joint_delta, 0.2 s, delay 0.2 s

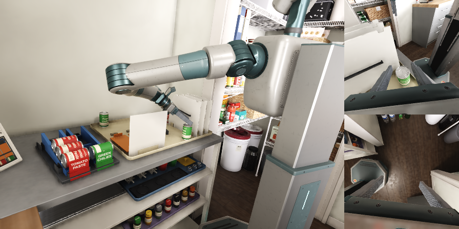R joints 21 109 -53 139 -102 56 -140, 278 -498 143, 0 0 -100, 0 -100 0, 128. L joints 46 71 -72 116 -56 53 97, 401 218 116, -16 -80 -58, -98 19 0, 66. Torso joints 763. Base. Camera -527 752 467, 87 -40 -29, -39 -92 10

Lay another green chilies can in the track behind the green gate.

L487491494490493490488500 B500500500
